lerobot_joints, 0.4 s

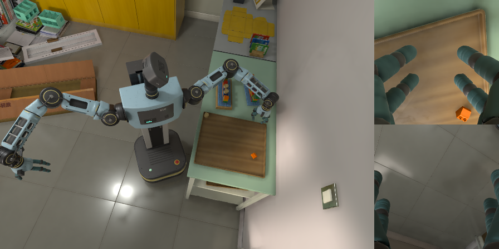R joints 32 131 -57 84 -54 79 50, 215 -670 229, 0 0 -100, 0 100 0, 112, tips 19 -66 131, 19 66 131, -19 66 131, -19 -66 131. L joints 71 119 -85 89 -81 79 14, 212 665 113, 0 0 -100, 72 70 0, 42, tips 19 29 131, 19 -29 131, -19 -29 131, -19 29 131. Torso joints 640. Base. Camera 747 -87 1358, -44 19 -88, 31 95 5
{"right_j1.pos": 31.8, "right_j2.pos": 130.6, "right_j3.pos": -57.4, "right_j4.pos": 83.5, "right_j5.pos": -53.9, "right_j6.pos": 78.8, "right_j7.pos": 50.0, "right_grip.pos": 100, "right_thumb_x.pos": 18.6, "right_thumb_y.pos": -65.9, "right_thumb_z.pos": 131.2, "right_index_x.pos": 18.6, "right_index_y.pos": 65.7, "right_index_z.pos": 131.2, "right_middle_x.pos": -18.6, "right_middle_y.pos": 65.7, "right_middle_z.pos": 131.2, "right_ring_x.pos": -18.6, "right_ring_y.pos": -65.7, "right_ring_z.pos": 131.2, "left_j1.pos": 71.1, "left_j2.pos": 119.1, "left_j3.pos": -84.6, "left_j4.pos": 89.2, "left_j5.pos": -80.9, "left_j6.pos": 79.0, "left_j7.pos": 13.7, "left_grip.pos": 38, "left_thumb_x.pos": 18.6, "left_thumb_y.pos": 29.2, "left_thumb_z.pos": 130.8, "left_index_x.pos": 18.6, "left_index_y.pos": -28.9, "left_index_z.pos": 131.1, "left_middle_x.pos": -18.6, "left_middle_y.pos": -29.1, "left_middle_z.pos": 130.9, "left_ring_x.pos": -18.6, "left_ring_y.pos": 29.5, "left_ring_z.pos": 131.3, "t1.pos": 640.2, "forward.pos": 0.0, "left.pos": 0.0, "turn_left.pos": 0.0}

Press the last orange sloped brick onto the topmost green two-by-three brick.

{"right_j1.pos": 31.8, "right_j2.pos": 130.5, "right_j3.pos": -57.4, "right_j4.pos": 83.5, "right_j5.pos": -53.9, "right_j6.pos": 78.8, "right_j7.pos": 50.0, "right_grip.pos": 100, "right_thumb_x.pos": 18.6, "right_thumb_y.pos": -65.8, "right_thumb_z.pos": 131.2, "right_index_x.pos": 18.6, "right_index_y.pos": 65.7, "right_index_z.pos": 131.2, "right_middle_x.pos": -18.6, "right_middle_y.pos": 65.7, "right_middle_z.pos": 131.2, "right_ring_x.pos": -18.6, "right_ring_y.pos": -65.7, "right_ring_z.pos": 131.2, "left_j1.pos": 69.0, "left_j2.pos": 104.4, "left_j3.pos": -81.2, "left_j4.pos": 89.1, "left_j5.pos": -84.8, "left_j6.pos": 78.4, "left_j7.pos": 10.9, "left_grip.pos": 38, "left_thumb_x.pos": 18.6, "left_thumb_y.pos": 28.7, "left_thumb_z.pos": 130.6, "left_index_x.pos": 18.6, "left_index_y.pos": -29.2, "left_index_z.pos": 131.1, "left_middle_x.pos": -18.6, "left_middle_y.pos": -28.9, "left_middle_z.pos": 131.0, "left_ring_x.pos": -18.6, "left_ring_y.pos": 29.3, "left_ring_z.pos": 131.4, "t1.pos": 640.3, "forward.pos": -0.1, "left.pos": 0.0, "turn_left.pos": 0.0}
